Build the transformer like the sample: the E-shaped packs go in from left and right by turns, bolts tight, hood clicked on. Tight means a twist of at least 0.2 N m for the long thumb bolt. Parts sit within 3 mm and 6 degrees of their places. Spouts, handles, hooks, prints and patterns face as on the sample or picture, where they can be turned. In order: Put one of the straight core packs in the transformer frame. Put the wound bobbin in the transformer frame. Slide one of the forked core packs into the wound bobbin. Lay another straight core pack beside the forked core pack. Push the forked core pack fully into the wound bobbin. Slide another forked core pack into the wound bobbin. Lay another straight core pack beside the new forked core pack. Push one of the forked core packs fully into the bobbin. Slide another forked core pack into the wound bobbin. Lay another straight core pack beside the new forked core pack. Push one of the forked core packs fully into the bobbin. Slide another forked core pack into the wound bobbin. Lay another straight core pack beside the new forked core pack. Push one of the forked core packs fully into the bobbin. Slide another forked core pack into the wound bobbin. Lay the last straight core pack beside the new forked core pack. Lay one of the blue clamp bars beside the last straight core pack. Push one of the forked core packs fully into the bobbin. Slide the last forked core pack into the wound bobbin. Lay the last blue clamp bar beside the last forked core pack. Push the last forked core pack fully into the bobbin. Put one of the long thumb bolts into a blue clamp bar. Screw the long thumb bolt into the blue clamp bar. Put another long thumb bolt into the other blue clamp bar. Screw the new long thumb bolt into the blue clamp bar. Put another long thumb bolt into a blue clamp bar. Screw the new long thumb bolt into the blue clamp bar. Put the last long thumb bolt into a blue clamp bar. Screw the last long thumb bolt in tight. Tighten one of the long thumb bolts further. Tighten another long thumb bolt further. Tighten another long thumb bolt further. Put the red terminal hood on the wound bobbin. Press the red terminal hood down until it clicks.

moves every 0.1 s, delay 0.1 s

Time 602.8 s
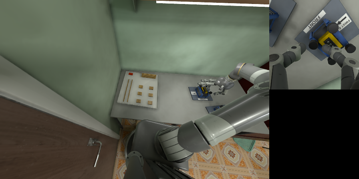C558 R680680359500600500435500576037t500469676i530626656m500529678r470625657e623572288

hold
hold
hold
Rt500510500m500488500
Rm500480493
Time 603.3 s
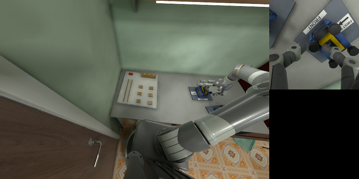C558 R680683359500600500435500576036t500469676i530626656m500528678r470625657e623573289

Rm500480493
Rt500505500m500481492
Rt500509499m500481491
Rt500513498
Rt500516497
Rt500519495m500481492
Rt500521493
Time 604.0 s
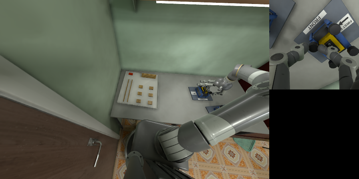C558 R680683359500600500435500576019t500477677i530626656m500519676r470625657e623573289

R499501501500499500500t500521491
R499501501
R499500501500500500500
R499500501500504500500
R499500501500521500500
